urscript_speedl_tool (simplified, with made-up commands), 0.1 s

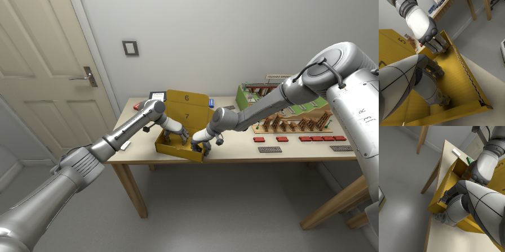R 60 602 483, 16 99 -5, -94 17 29, 11, tips 16 34 133, 24 61 133, 6 62 132, -11 63 129. L -69 610 570, 3 99 10, -99 1 12, 59, tips 12 -13 134, 25 -89 135, 7 -89 136, -11 -89 132. Base. Camera 1479, 0 66 75, 100 0 0

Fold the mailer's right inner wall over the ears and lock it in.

right: speedl(in_tool([0.003, 0.011, -0.009, -0.14, -0.02, -0.03]), a=5)
right: rq_move(216)
right: set_thumb([-0.007, -0.045, 0.006])
right: set_index([0.000, 0.045, 0.010])
right: set_middle([0.000, 0.040, 0.010])
right: set_ring([0.000, 0.040, 0.005])
left: speedl(in_tool([0.000, 0.000, 0.000, 0.00, 0.00, 0.00]), a=5)
left: rq_move(100)
left: set_thumb([0.000, 0.000, 0.000])
left: set_index([0.000, 0.000, 0.000])
left: set_middle([0.000, 0.000, 0.000])
left: set_ring([0.000, 0.000, 0.000])
set_base([0.000, 0.000, 0.00])
